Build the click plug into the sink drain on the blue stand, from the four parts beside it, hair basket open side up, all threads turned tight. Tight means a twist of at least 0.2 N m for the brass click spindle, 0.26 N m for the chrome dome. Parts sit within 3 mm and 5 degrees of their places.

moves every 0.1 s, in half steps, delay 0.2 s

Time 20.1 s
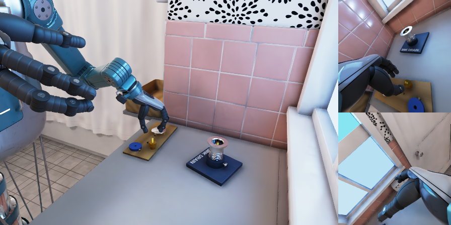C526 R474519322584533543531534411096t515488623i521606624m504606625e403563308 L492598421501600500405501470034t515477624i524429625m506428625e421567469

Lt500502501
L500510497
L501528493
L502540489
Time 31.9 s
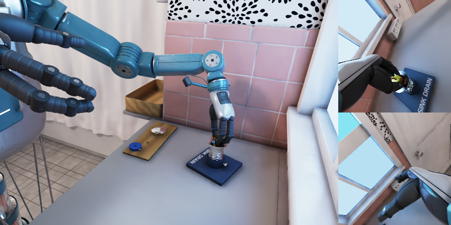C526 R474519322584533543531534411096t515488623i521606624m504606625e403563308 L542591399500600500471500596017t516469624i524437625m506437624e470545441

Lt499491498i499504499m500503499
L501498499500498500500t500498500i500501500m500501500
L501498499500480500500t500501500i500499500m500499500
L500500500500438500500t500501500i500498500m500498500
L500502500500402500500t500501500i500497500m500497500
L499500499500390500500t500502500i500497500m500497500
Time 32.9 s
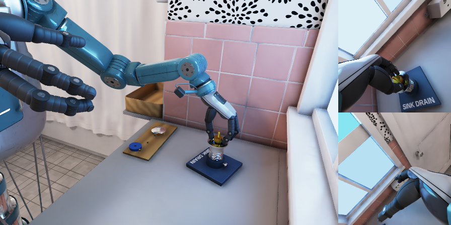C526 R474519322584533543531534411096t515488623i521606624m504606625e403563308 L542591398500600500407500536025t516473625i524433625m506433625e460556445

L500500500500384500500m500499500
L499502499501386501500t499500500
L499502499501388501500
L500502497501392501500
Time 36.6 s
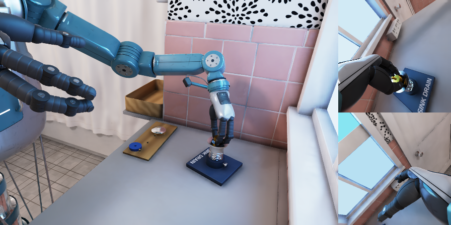C526 R474519322584533543531534411096t515488623i521606624m504606625e403563308 L542591399500600500470500596018t516470624i524437625m506437624e470545442

R500500500 L501500501500394500500t500501500i500498500m500498500e450552525
L499500499499392499500t501502500i500498500m500498500
L500500497499390499500m500498500
L501500499500386500500
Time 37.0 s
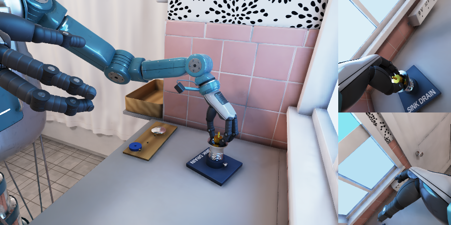C526 R474519322584533543531534411096t515488623i521606624m504606625e403563308 L542591399499600501421499562022t516472624i524435625m506435624e463553447

L503500500500384500500i500499500
L501500499500384500500t499500500i500498500
L500500500500386500500i500499500
L500500500503386500500
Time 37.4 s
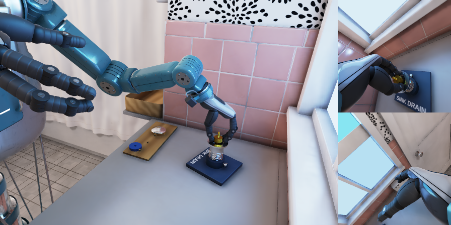C526 R474519322584533543531534411096t515488623i521606624m504606625e403563308 L542591399500600499401500485025t516474624i524434625m506434625e459560438

L500500497503388500500
L500502497501392501500
L499502499501422501500
L497502497501464501500t502499499
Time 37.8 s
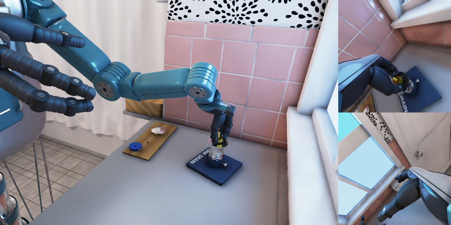C526 R474519322584533542531534411096t515488623i521606624m504606625e403563308 L542591399501600499444500417026t515474624i524433625m506434625e463555416

hold
hold
L500500500
Lt499500501i499503500m500502501
L500498500t499498501i500504500m500504501
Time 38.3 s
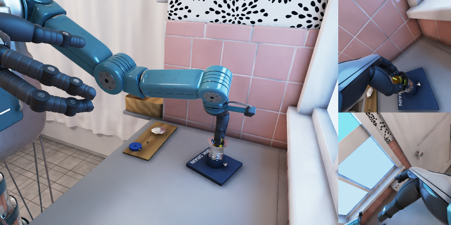C526 R474519322584533543531534411096t515488623i521606624m504606625e403563308 L542591398500600500466500406025t516473623i524433625m506434625e467547407

Li500504500
L501498499500502500500t499496500i500504500m500504500
L501498499t499499500i499500500m500501499
L500498500500502500500t500494498i499502499m500504498
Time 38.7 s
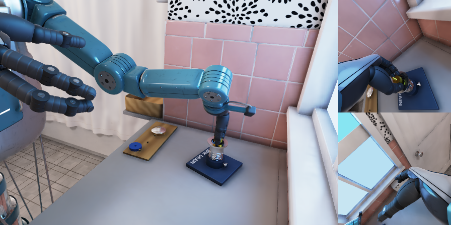C526 R474519322584533543531534411096t515488623i521606624m504606625e403563308 L542591398500600500466500406021t516472624i524437625m506436626e467547407

L499500499500512500500t501488497i499504498m500506497
L500500500500544500500t501486496i499506498m500507497
L500498500500578500500e470560571
L500498500500594500500m499508497
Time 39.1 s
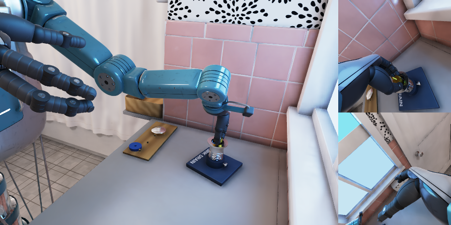C526 R474519322584533543531534411096t515488623i521606624m504606625e403563308 L542591398500600500459500409018t516470624i523437625m507437625e467548408

L500498500500598500500
L500498500500598500500
L501498501500598500500
L501498501500598500500
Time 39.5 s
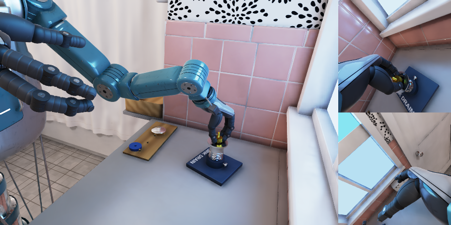C526 R474519322584533543531534412096t515488623i521606624m504606625e403563308 L542591398500600500411500455017t516470624i523438625m506438625e461559424

L501498501497598500500
L501498501497598500500
L501498501499598501500
L501498501500598500500
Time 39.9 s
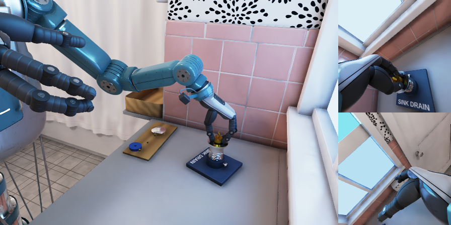C526 R474519322584533543531534412096t515488623i521606624m504606625e403563308 L542591398500600501403500524017t517470624i523438625m506438625e458560440

L503498500497596500500
L503498500497596500500t498487497
L503498500497588500500
L503496500497556500500
